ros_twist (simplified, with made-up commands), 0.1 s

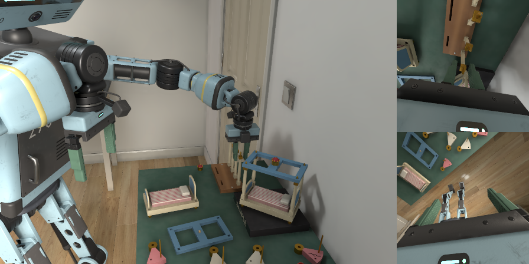R 362 -203 1160, 0 -1 -100, 0 -100 1, 110. L 623 282 939, 0 0 -100, 92 39 0, 27. Base. Camera 707 -703 1496, -22 88 -43, 97 24 1

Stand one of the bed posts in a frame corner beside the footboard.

right_twist: {linear: {x: 0.000, y: 0.000, z: 0.000}, angular: {x: 0.00, y: 0.00, z: 0.00}}
right_gripper: {position: 0.110}
left_twist: {linear: {x: 0.000, y: 0.000, z: 0.000}, angular: {x: 0.00, y: 0.00, z: 0.00}}
left_gripper: {position: 0.006}
cmd_vel: {linear: {x: 0.000, y: 0.000}, angular: {z: 0.00}}
